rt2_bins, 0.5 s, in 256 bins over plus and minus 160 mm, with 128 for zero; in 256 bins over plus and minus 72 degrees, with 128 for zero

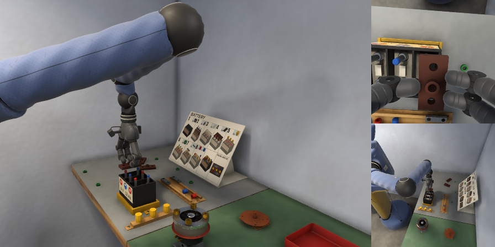R 618 -215 143, 0 1 -100, 28 96 1, 31, tips 0 -28 159, 15 25 160, -15 25 160. Base. Camera -54 -1042 558, 76 61 -23, 63 -78 1

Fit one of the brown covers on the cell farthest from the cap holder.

0 126 119 127 128 127 127 229 128 128 128 128 128 128 128 128 128 128 128 128
